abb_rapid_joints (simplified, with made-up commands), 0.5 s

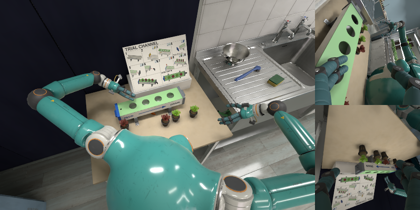R joints 65 74 -52 98 -52 63 37, 467 -175 190, 0 74 -67, -99 11 12, 118, tips 0 -68 145, 12 67 147, -12 68 147. L joints -37 102 24 103 -8 66 -130, 329 341 217, 15 -90 -40, -35 -43 83, 83, tips 0 51 146, 12 -49 147, -12 -49 147. Torso joints 480. Base. Camera -119 -67 933, 51 28 -81, 45 -89 -2
T_ROB_R: MoveAbsJ [64.5,74.3,-52.1,98.0,-51.5,63.2,36.9], v10, fine, tool0;
T_ROB_R: g_MoveTo 118.4;
T_ROB_R: Set_thumb [0.0,-68.0,145.4];
T_ROB_R: Set_index [11.5,67.4,146.8];
T_ROB_R: Set_middle [-11.5,67.5,146.5];
T_ROB_L: MoveAbsJ [-36.7,101.6,24.0,103.0,-8.0,66.4,-130.4], v10, fine, tool0;
T_ROB_L: g_MoveTo 82.5;
T_ROB_L: Set_thumb [0.0,50.5,145.5];
T_ROB_L: Set_index [11.5,-49.2,146.6];
T_ROB_L: Set_middle [-11.5,-49.1,146.6];
Set_torso [479.9];
Set_base [0.0,0.0,0.0];

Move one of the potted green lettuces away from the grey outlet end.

T_ROB_R: MoveAbsJ [77.2,66.1,-62.5,102.5,-70.2,60.6,61.5], v150, fine, tool0;
T_ROB_R: g_MoveTo 89.7;
T_ROB_R: Set_thumb [0.0,-55.0,145.6];
T_ROB_R: Set_index [11.5,51.0,147.0];
T_ROB_R: Set_middle [-11.5,49.4,146.7];
T_ROB_L: MoveAbsJ [-36.8,101.6,24.0,103.1,-8.0,66.4,-130.4], v10, fine, tool0;
T_ROB_L: g_MoveTo 83.0;
T_ROB_L: Set_thumb [0.0,50.5,145.6];
T_ROB_L: Set_index [11.5,-49.9,146.5];
T_ROB_L: Set_middle [-11.5,-49.8,146.5];
Set_base [-0.1,0.0,0.0];
